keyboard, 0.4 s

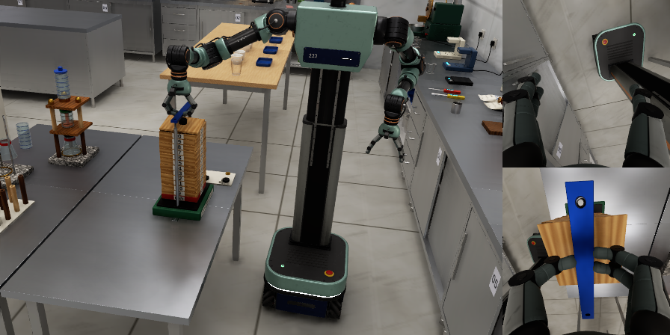R -245 675 1745, 0 100 -1, -99 0 15, 20, tips 0 -21 130, 12 16 130, -12 15 131. L 625 878 1905, 0 100 0, -89 0 46, 126, tips 0 75 145, 12 -74 147, -12 -74 147. Base. Camera 1085, 2 45 89, 100 -4 0

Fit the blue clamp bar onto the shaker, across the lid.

R> f5 s1 x14
